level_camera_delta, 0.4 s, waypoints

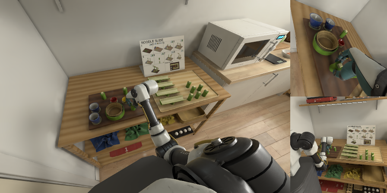R -71 584 438, 0 100 0, -86 0 50, 24, tips 16 26 124, 24 65 125, 6 65 125, -10 43 56, -22 41 51. Base. Head -29 47. Camera 1451, 1 75 66, 100 -1 0

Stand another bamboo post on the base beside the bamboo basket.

R500505500500500500501t500498500i500501500m500500500r500499500l501499501 B500500500
